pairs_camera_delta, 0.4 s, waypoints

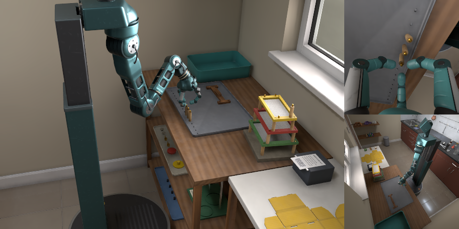R 73 -52 1992, 0 86 52, -100 2 -3, 28, tips 0 -22 137, 19 11 136, -19 11 136. Base. Camera 1056, 0 -85 -52

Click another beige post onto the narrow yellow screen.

position x=+0 y=+27 z=+16 rotation rx=+0.0 ry=-0.1 rz=+0.1 grip=-14 thumb thumb_x=+0 thumb_y=+9 thumb_z=+0 index index_x=-6 index_y=-3 index_z=+0 middle middle_x=+6 middle_y=-4 middle_z=+0 | base forward=+0 left=+0 turn_left=+0.0
